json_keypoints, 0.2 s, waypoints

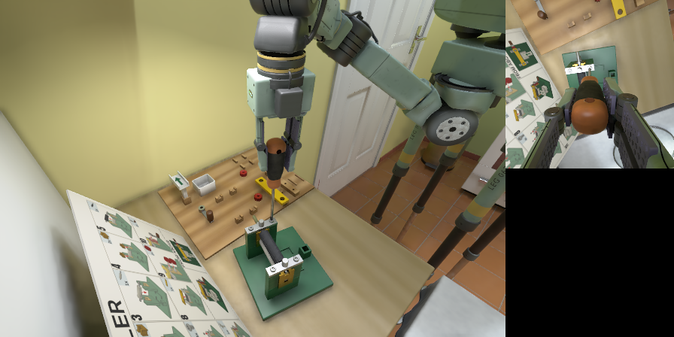R 759 100 284, 0 0 -100, -100 4 0, 31. Base. Camera 895 415 532, -22 -75 -62, -96 29 -1
{"arm": {"points": [759.3, 99.9, 403.9, 784.9, 98.7, 283.9, 734.0, 100.6, 283.8]}, "base": [0.0, 0.0, 0.000]}

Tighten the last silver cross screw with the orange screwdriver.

{"arm": {"points": [759.7, 100.0, 400.9, 769.2, 96.4, 280.9, 750.2, 102.9, 280.9]}, "base": [0.0, -0.2, 0.000]}
